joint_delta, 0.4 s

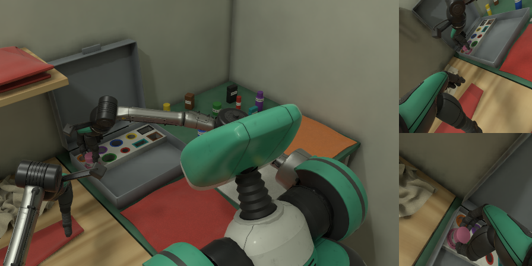R joints 129 -4 -85 51 -113 76 -124, 739 100 61, 1 3 -100, 100 3 1, 29, tips 15 21 124, 24 65 126, 6 65 125, -10 43 56, -22 42 51. L joints 109 85 -44 125 100 -86 19, 490 273 131, -1 0 -100, -92 40 1, 96, tips 15 12 123, 21 -106 124, 4 -106 125, -13 -107 122, -28 -104 102. Torso joints 27. Base. Camera -194 457 789, 63 -53 -56, -64 -77 0

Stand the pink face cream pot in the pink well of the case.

R489505493513494492511485t502515497i498492498m500494498r500500500l500500500 B500500500
